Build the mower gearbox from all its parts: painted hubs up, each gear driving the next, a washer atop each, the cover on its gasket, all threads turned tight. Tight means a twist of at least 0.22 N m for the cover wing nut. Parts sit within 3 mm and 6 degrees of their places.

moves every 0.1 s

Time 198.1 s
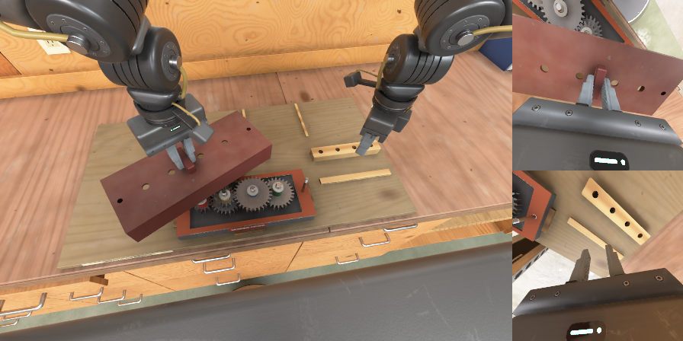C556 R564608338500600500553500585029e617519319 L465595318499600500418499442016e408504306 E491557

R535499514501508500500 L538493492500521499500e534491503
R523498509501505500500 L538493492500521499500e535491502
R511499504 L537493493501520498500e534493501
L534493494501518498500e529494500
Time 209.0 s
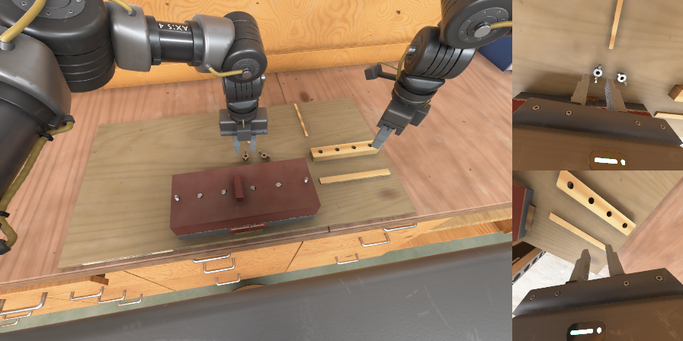C556 R573607342500600500558500581029e624521314 L492626351500600500600500505030e442535322 E491557

hold
hold
hold
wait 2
L499501501
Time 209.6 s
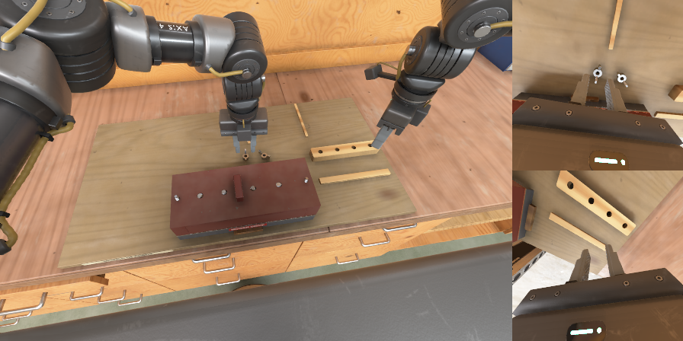C556 R573607342500600500558500581029e624521314 L492626351500600500600500505030e442536321 E491557

hold
hold
hold
L500506501
L499511501
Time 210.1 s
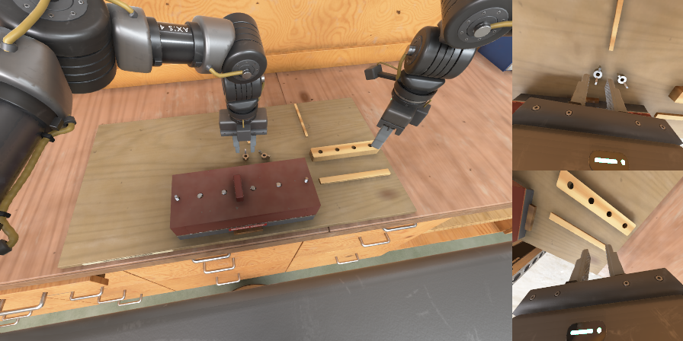C556 R573607342500600500558500581029e624521315 L491627351500600500600500505030e442536322 E491557

L499516501
L500518501
L500518501
L500514500
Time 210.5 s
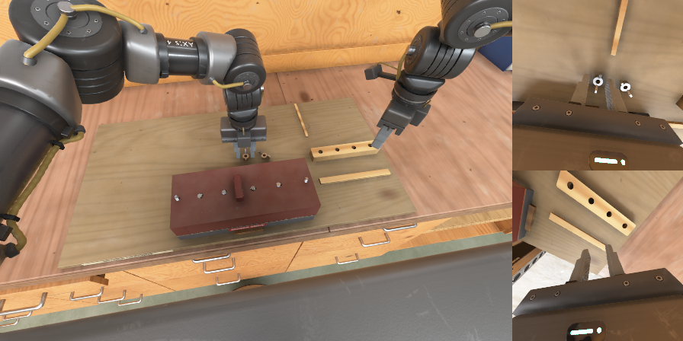C556 R573607342500600500558500581029e624521314 L491634352500600500600500505030e443541322 E491557

L500508500
hold
L500501500
L500501499500500500470
hold
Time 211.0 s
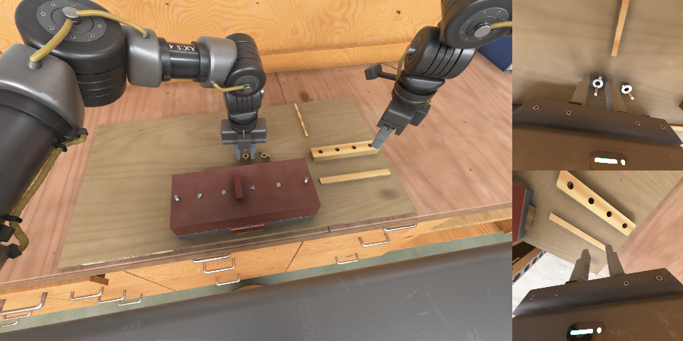C556 R573607342500600500558500581029e624521314 L491635351500600500600500505022e443542322 E491557

hold
hold
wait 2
L500494500
R499501500 L499486500500499500500
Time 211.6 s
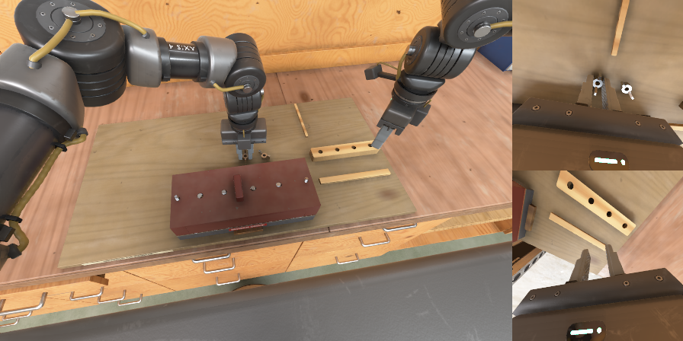C556 R573607342500600500558500581029e624521314 L491634351500600500600500505017e443541322 E491557

R493502501 L496473496500493500500
R485504501 L492464491500486500500e484472497
R472507503 L486463486500477500500e479466495
R460510505 L482471481500470500500e478467494
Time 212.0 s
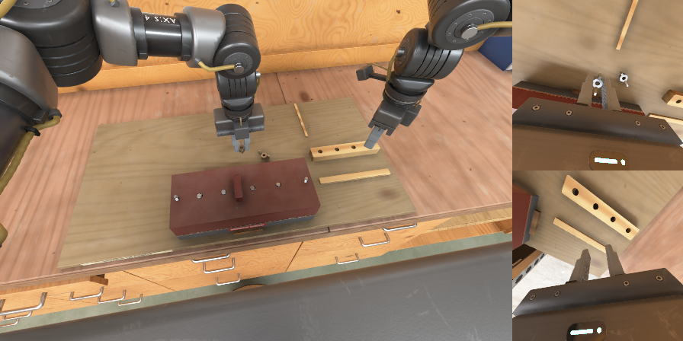C556 R567608343500600500558500581029e619521318 L488621348500600500597500523017e437532321 E491557

R450512507 L480479479500466500500e476473494
R446514508 L481486479499465500500e476482495
R444515508 L481490478499464500500e476483494
R444514507 L481493478499465500500e476486494
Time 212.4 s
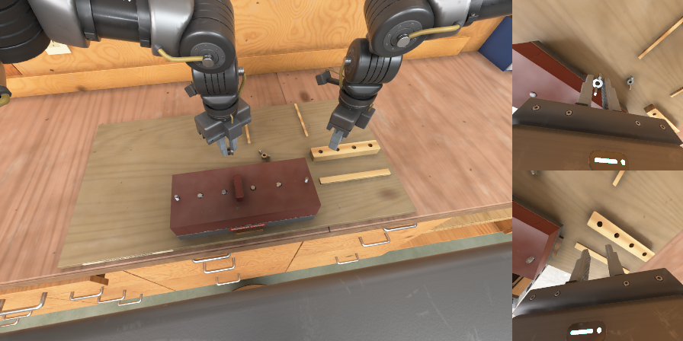C556 R547614346501600500558500581029e600521330 L481614340500600500575500566017e428523319 E491557

R445514507 L481494479500465500500e476491495
R445514507 L481494479500465500500e476495495
R444514508 L481495479500465500500e479489493
R444514507 L481495478499465500500e480486491
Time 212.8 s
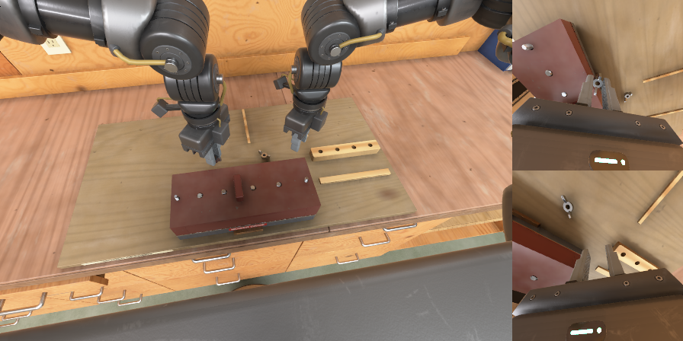C556 R524619349501600500558500581029e578525338 L473611331500600501536499593017e418520317 E491557

R449513507 L481494479499465500500e479489492
R456513506 L481495478499465500500e478495493
R470513504 L482495479500466500500e478496493
R483513502 L482495479500465500500e479496492
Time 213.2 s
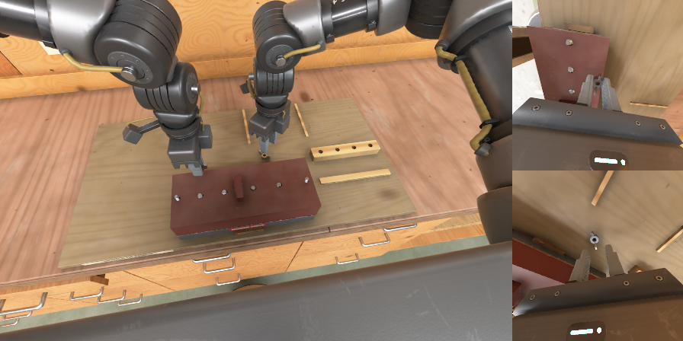C556 R506624352501600500558500581029e561529341 L466609323500600500488500599017e410518314 E491557

R495509500 L482494479500465500500e480492490
R500504500 L483494479500466500500e484483487
L483495479499467500500e486481486
L485497482499471500500
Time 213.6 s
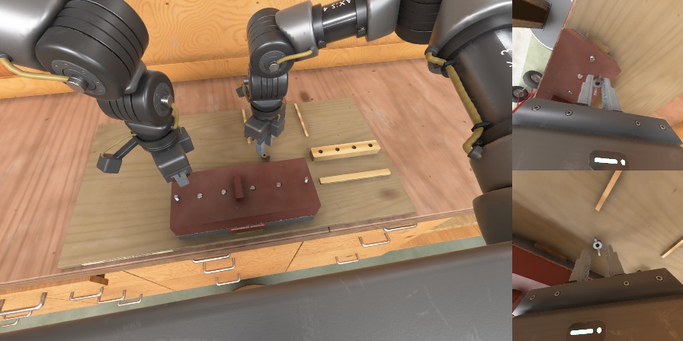C556 R505626352500600500558500581029e559531341 L458606314500600501444500583017e402513310 E491557

L489502488499481500500
L494505494500490500500
L498506498500495500500
L500505499
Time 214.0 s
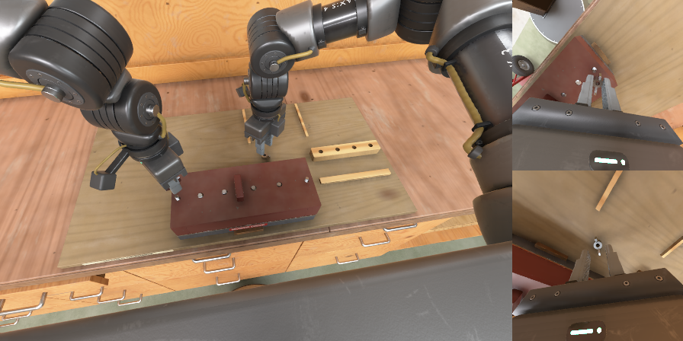C556 R505626352500600500558500581029e559531341 L455607311500600500429500571017e400513309 E491557

L500503499500499500500
hold
hold
hold
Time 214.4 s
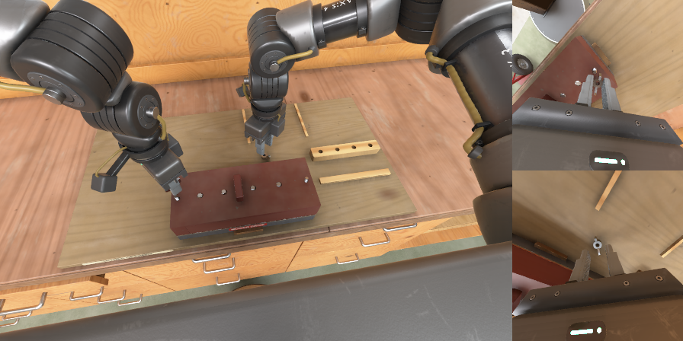C556 R505626352500600500558500581029e559531341 L455607311500600500428500570017e399514309 E491557

hold
R500501500
hold
R500501500
R500501501
hold
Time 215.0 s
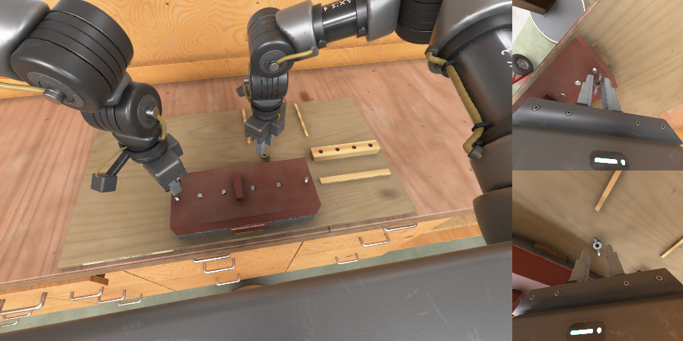C556 R505626352500600500558500581029e559531341 L455607311500600500429500570017e399514309 E491557

hold
hold
hold
L500503498
L500504497
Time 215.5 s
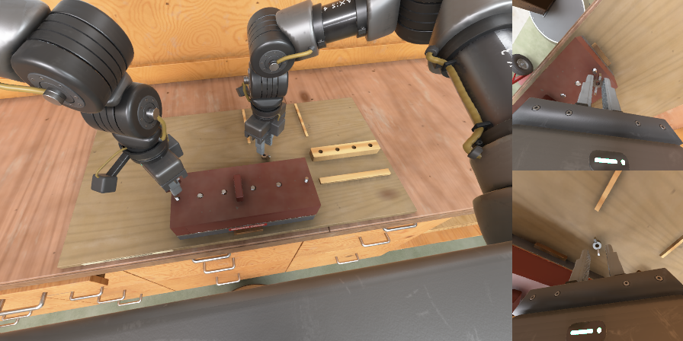C556 R505626352500600500558500581029e559531341 L455608311500600500429500570017e399514309 E491557

L500505497
L500504497
L500504496
L501504496
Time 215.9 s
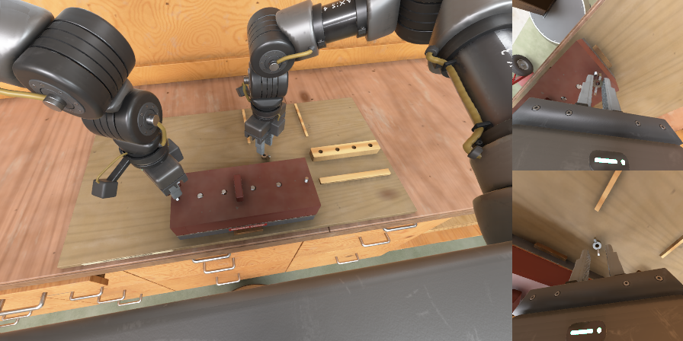C556 R505626352500600500558500581029e559531341 L455609309500600500429500570017e399515309 E491557

L501505496
L500505497
L500506498
L500506499
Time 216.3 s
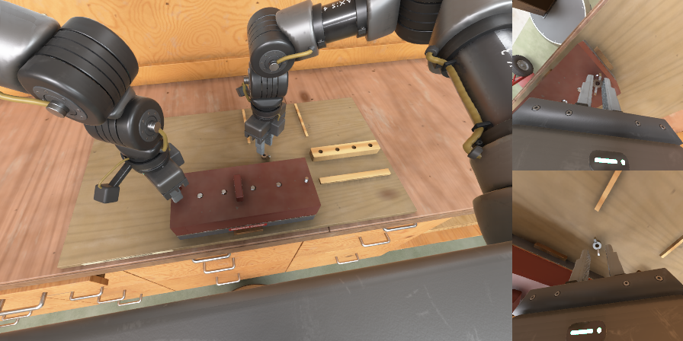C556 R505626352500600500558500581029e559531341 L455611308500600500429500570017e400516310 E491557

L500507500
L500507500
L500507500
L500506500
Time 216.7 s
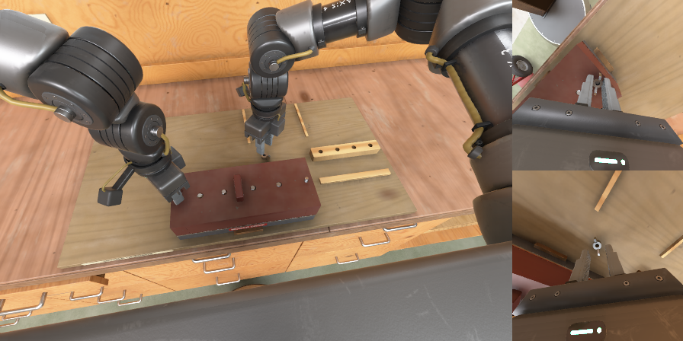C556 R505626352500600500558500581029e559531341 L455613308500600500429500570017e400518311 E491557

L500504500
L500501500
hold
hold
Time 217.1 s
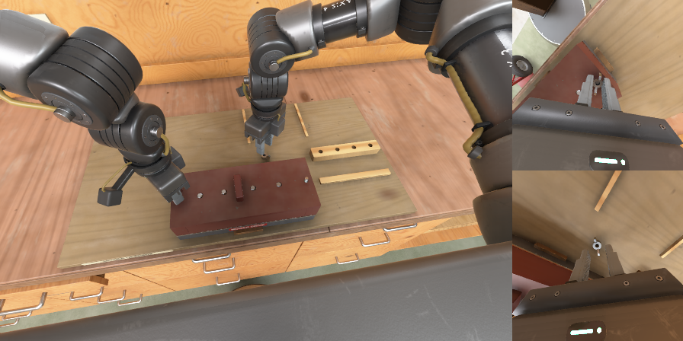C556 R505626352500600500558500581029e559531341 L455613308500600500429500570017e400518311 E491557

hold
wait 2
R500505499
R500510498
R500517498
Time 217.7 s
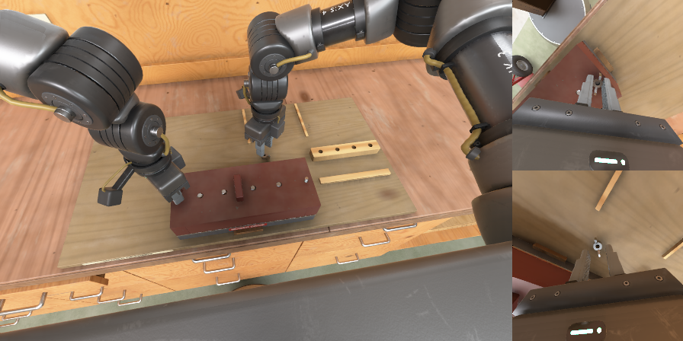C556 R505628352500600500558500581029e559532342 L455613308500600500429500570017e400518311 E491557

R501519499
R501518500
R500514500
hold
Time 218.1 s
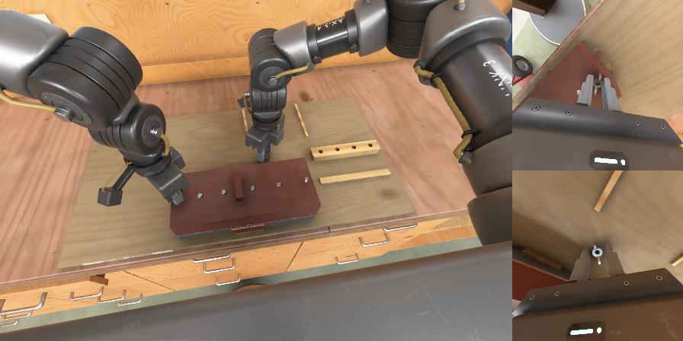C556 R505634351500600500558500581029e558537342 L455613308500600500429500570017e400518311 E491557

hold
R500501500
R500501500500500500471
hold
hold
